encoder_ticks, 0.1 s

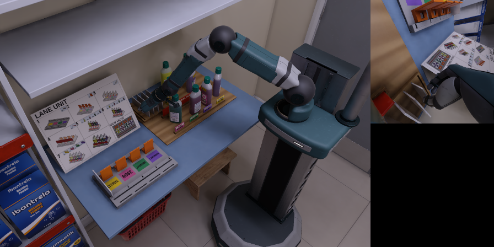R joints 63 58 91 -12 -70, 333 -602 949, -33 -61 -72, 94 -21 -26, 17, tips 16 31 125, 21 63 125, 4 63 126. Torso joints 796. Base. Camera 978 349 2022, -48 -50 -72, -73 69 1
2769,2713,3083,1908,1250,17,16,31,125,21,63,125,4,63,126,796,0,0,2048

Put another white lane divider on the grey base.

2772,2758,3041,1904,1252,7,16,36,125,21,58,125,4,57,126,796,0,0,2048
